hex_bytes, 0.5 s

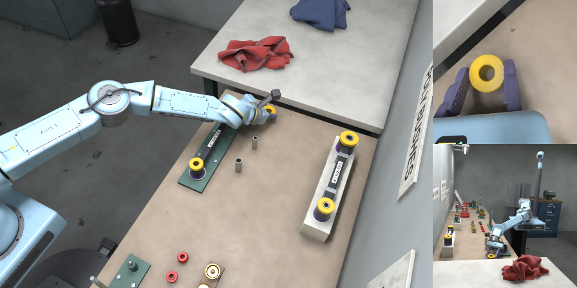R 150 815 711, 70 58 42, 51 1 -86, 46. Camera 843, -3 80 59, 100 4 0

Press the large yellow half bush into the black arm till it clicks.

8FB7C56708168017EF7BC
